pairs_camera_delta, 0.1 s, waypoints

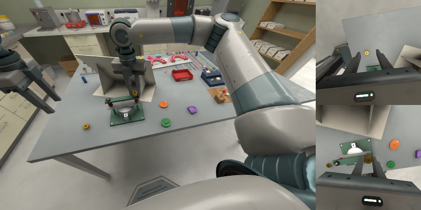R -116 -64 536, 0 66 75, 100 7 -6, 31. L -437 -3 440, 0 67 74, -23 -72 65, 60. Camera 504, 0 -67 -74

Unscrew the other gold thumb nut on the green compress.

R: position x=-1 y=+3 z=-1 rotation rx=-0.6 ry=-42.6 rz=-47.8 grip=-9 | L: position x=+0 y=+0 z=-1 rotation rx=+0.1 ry=-0.3 rz=+0.0
